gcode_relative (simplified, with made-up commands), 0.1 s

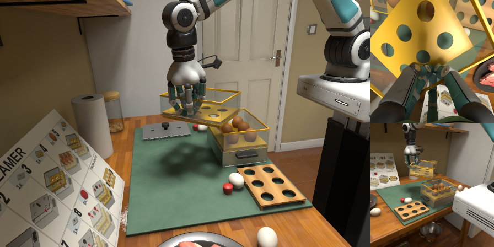R 638 98 226, -9 -10 -99, 67 73 -13, 14, tips 0 -11 146, 8 -1 147, 9 14 147, -8 15 147, -7 -1 149. Base. Camera 751 756 459, -14 -91 -38, -99 16 -4

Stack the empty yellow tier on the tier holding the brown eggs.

G91 G1 X-9.0 Y-9.1 Z-0.7 A0.2 B0.0 C-4.2 S0.0
